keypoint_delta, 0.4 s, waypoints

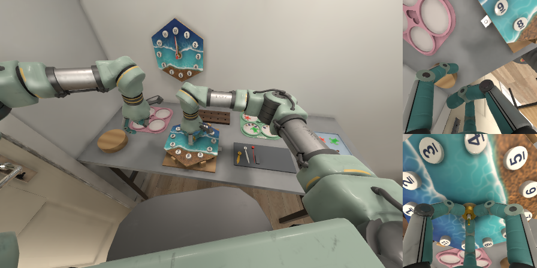R -41 503 398, 0 100 0, -90 0 -43, 18, tips 0 -18 132, 14 8 132, -14 9 132. L -248 409 383, -18 98 7, 91 19 -36, 46, tips 0 -29 102, 28 -16 147, -28 -16 147. Base. Camera 559, 0 76 65, 100 0 0

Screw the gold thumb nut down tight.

R500500501486501475512501525t500506496i493496496m506494495 L500500500t500500500i500500500m500499500 B500500500
